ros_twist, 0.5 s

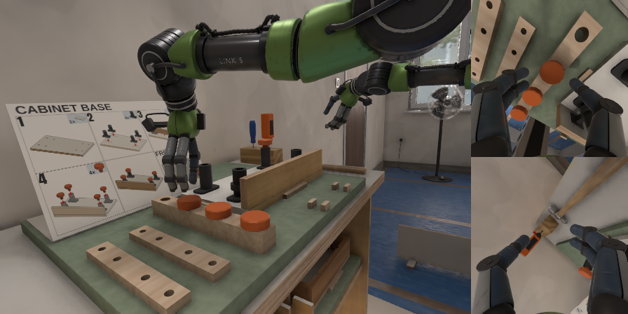R 523 -357 1020, 67 -21 -71, -44 66 -61, 63, tips 0 -41 146, 12 40 146, -12 40 146. L 578 283 940, -5 12 -99, 50 -86 -13, 63, tips 0 41 145, 12 -40 146, -12 -40 146. Base. Camera 168 610 1077, 63 -75 -18, -77 -64 -6

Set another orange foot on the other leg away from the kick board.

right_twist: {linear: {x: -0.001, y: 0.000, z: 0.000}, angular: {x: 0.00, y: 0.00, z: 0.00}}
right_gripper: {position: 0.063}
right_thumb: {thumb_x: 0.000, thumb_y: 0.000, thumb_z: 0.000}
right_index: {index_x: 0.000, index_y: 0.000, index_z: 0.000}
right_middle: {middle_x: 0.000, middle_y: 0.000, middle_z: 0.000}
left_twist: {linear: {x: 0.000, y: -0.001, z: -0.006}, angular: {x: 0.00, y: 0.01, z: 0.00}}
left_gripper: {position: 0.064}
left_thumb: {thumb_x: 0.000, thumb_y: 0.000, thumb_z: 0.000}
left_index: {index_x: 0.000, index_y: 0.000, index_z: 0.000}
left_middle: {middle_x: 0.000, middle_y: 0.000, middle_z: 0.000}
cmd_vel: {linear: {x: 0.000, y: 0.000}, angular: {z: 0.000}}
